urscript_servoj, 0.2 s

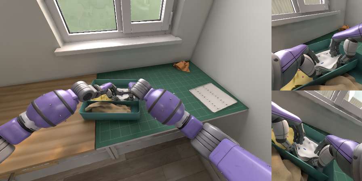R joints 69 11 -55 87 13 -67 54, 590 52 43, 10 18 -98, 99 10 12, 21, tips 15 29 124, 21 65 126, 4 64 125, -13 65 122. L joints 65 45 -52 96 44 -42 49, 586 139 45, 9 -41 -91, -99 4 -12, 21, tips 15 -29 124, 21 -65 125, 4 -65 125, -12 -65 122. Torso joints 429. Base. Head 2 45. Camera 168 3 514, 71 3 -71, 4 -100 0
servoj([1.1977, 0.1937, -0.9569, 1.5104, 0.2340, -1.1773, 0.9356]) # right
rq_move(200) # right
set_thumb([0.015, 0.029, 0.124]) # right
set_index([0.021, 0.065, 0.126]) # right
set_middle([0.004, 0.064, 0.125]) # right
set_ring([-0.013, 0.065, 0.122]) # right
servoj([1.1290, 0.7920, -0.9122, 1.6746, 0.7638, -0.7303, 0.8587]) # left
rq_move(199) # left
set_thumb([0.015, -0.029, 0.124]) # left
set_index([0.021, -0.065, 0.125]) # left
set_middle([0.004, -0.065, 0.125]) # left
set_ring([-0.012, -0.065, 0.122]) # left
set_torso([0.429])
set_base([0.000, 0.000, 0.0000])
set_head([0.0364, 0.7838])

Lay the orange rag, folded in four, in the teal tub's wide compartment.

servoj([1.2034, 0.1905, -0.9542, 1.5039, 0.2434, -1.1821, 0.9304]) # right
rq_move(201) # right
set_thumb([0.015, 0.028, 0.124]) # right
set_index([0.021, 0.064, 0.126]) # right
servoj([1.1396, 0.7942, -0.9179, 1.6675, 0.7906, -0.7316, 0.8384]) # left
rq_move(201) # left
set_index([0.021, -0.064, 0.125]) # left
set_ring([-0.013, -0.065, 0.121]) # left
set_head([0.0341, 0.7838])
